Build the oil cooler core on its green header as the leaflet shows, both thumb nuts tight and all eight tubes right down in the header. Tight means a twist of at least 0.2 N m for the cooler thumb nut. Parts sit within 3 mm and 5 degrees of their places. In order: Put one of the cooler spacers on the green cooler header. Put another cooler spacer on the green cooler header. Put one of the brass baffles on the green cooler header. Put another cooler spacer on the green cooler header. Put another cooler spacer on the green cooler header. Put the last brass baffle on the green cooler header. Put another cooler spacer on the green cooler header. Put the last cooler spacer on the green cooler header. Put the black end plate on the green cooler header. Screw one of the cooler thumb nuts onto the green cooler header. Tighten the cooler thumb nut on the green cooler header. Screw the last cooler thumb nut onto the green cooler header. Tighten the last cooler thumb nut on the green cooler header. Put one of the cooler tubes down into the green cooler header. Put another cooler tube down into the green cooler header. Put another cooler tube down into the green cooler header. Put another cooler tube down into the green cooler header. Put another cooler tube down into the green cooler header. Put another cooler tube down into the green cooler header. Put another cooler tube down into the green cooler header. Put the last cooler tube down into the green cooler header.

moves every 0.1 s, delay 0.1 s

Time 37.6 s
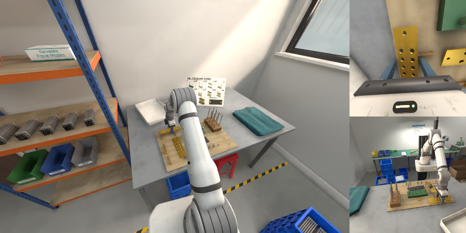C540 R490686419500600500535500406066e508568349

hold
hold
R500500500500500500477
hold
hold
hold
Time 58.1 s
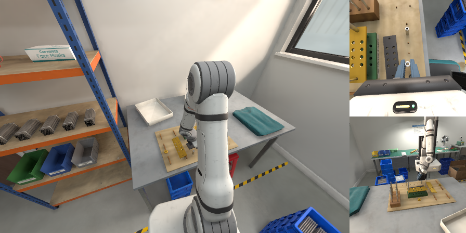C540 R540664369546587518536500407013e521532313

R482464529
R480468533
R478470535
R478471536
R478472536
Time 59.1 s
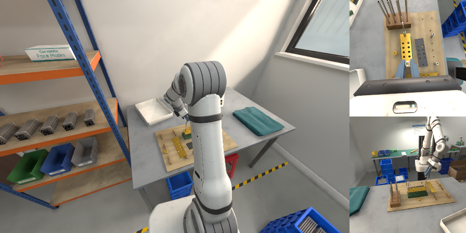C540 R521638401547587517535500406013e515535316

hold
hold
hold
R500502499
R500505499
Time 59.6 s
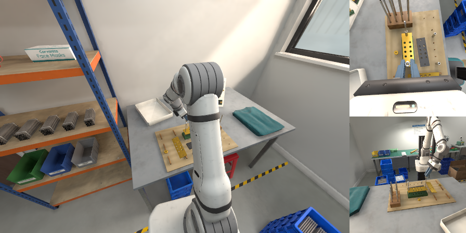C540 R520639401547587518535500406013e514535317

R500507500
R500509500
R500516500
R500523500
R500530500
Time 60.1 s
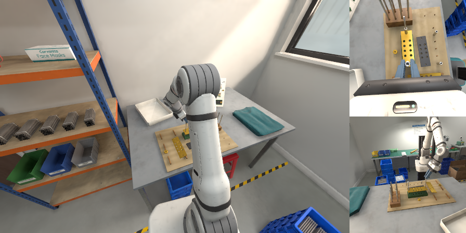C540 R520646401547587517535500406013e513538320

R500536500
R500537500
R500533499
R499523499
R499514499
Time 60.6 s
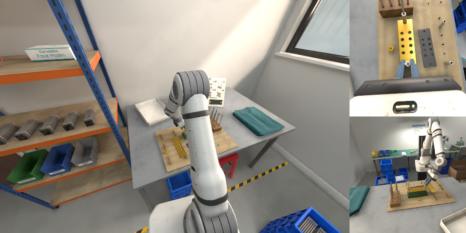C540 R520664401547587518535500406013e511545329

R500506499
hold
hold
R500500499500500500515
hold
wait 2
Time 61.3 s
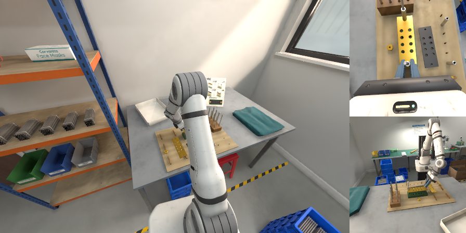C540 R520666401547587518535500406024e510545330

hold
hold
R498497500
R496492499
R492484496500502501538
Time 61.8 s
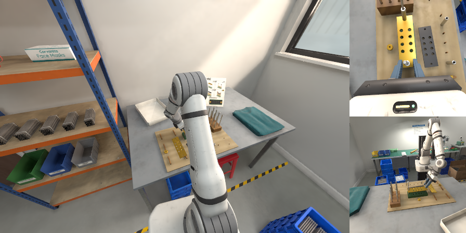C540 R519664401547587518535500406028e510545329

R487477493499505502500
R486479490499511504500
R488489485500519507500
R490499480501528510500
R491507477501534512500
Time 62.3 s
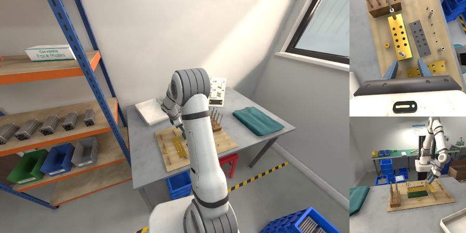C540 R513657394541591505507503400063e510541324

R492511477503538512500
R493512478505539512500
R493511478507539512500
R492511479509540511500
R493513481510539509500
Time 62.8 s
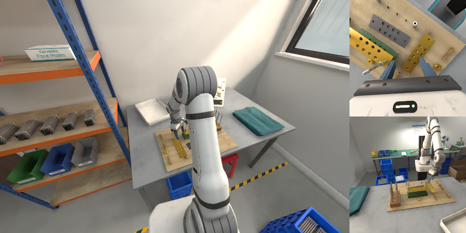C540 R509663382518598494437507423066e514538322

R494516483511538507500
R495522487510532505500
R497529492507522503500
R499528497504513502500
R500521500
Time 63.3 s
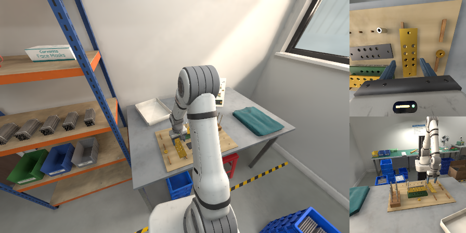C540 R507676376508600503407509465066e514539323

R500512500
R500505500
hold
hold
hold
R500507500
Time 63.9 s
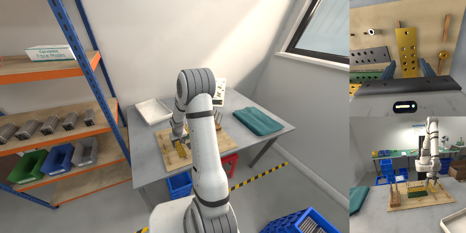C540 R507679376508600503407509465066e514541326

R500514500
R499515501
R500512500
R500507500
hold
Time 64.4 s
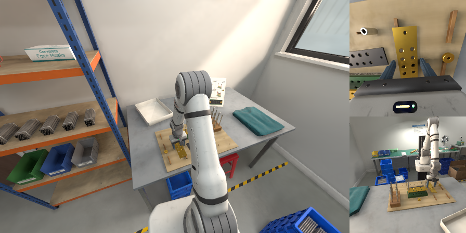C540 R507685376508600503407509465066e513545331

hold
hold
R500500499500500500477
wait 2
R500500500
hold
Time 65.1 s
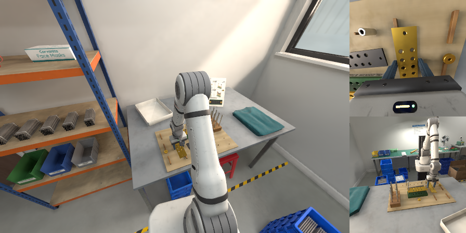C540 R506685376508600503407509465054e513545331

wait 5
R500500501
hold
hold
R500501501
hold
R500499501
R500494501
R500485500
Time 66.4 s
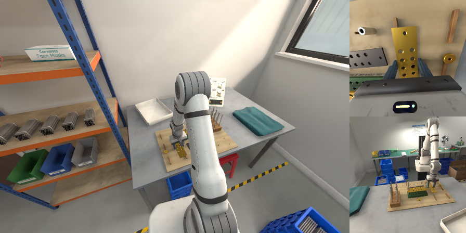C540 R506685376508600503407509465054e513545330

R500472499
R500460500
R500452500
R501448500500501500500
R501447500500504500500
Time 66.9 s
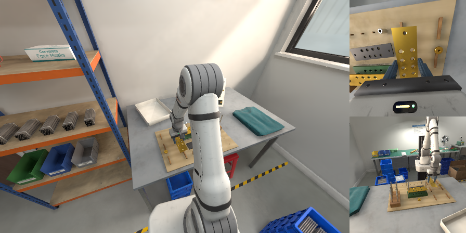C540 R507663376508600503406509466054e516534315

R502449502500510500500
R507457507500518501500
R513467512499525502500
R518478518499530502500
R521487522500532502500
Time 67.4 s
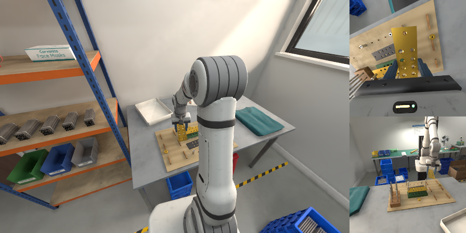C540 R513642383506600499401506509054e521529307

R523494523501533502500
R523498523501533502500
R522498523501533502500
R522498523502533502500
R524498524502533502500
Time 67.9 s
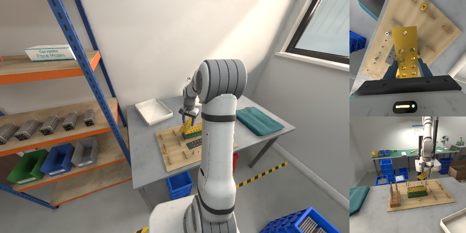C540 R524641394501600499421502561054e526533315

R525499524502532501500
R525501525502530501500
R523503524502526501500
R518506518502518500500
R510508510501510500500
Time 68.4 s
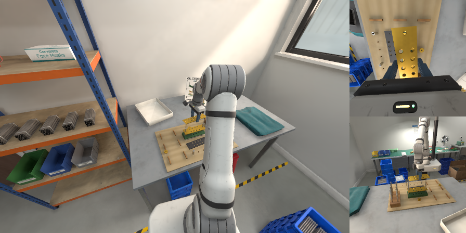C540 R536643407499600501461498592054e532539324

R504505504501504500500
hold
R500498499
R499498499500500500500
hold
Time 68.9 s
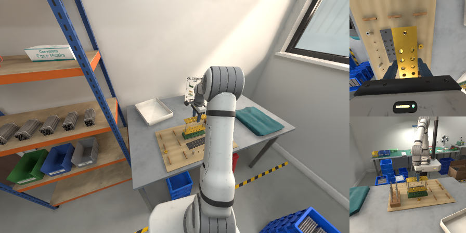C540 R537645408499600502465498594054e532540325

R500501500
R499503499
R499505499500500501500
R500505500
R500504500
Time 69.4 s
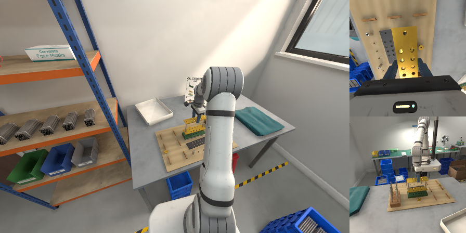C540 R537647408498600502465498594054e533540326

R500505501
R500505501
R500505502
R500505502
R500505502
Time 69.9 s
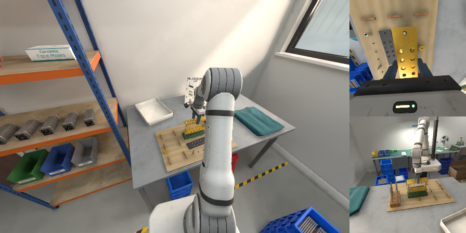C540 R537650408498600502465498594054e533541328

R500505501502500500500
R500505501504500501500
hold
hold
R500505501505500502500
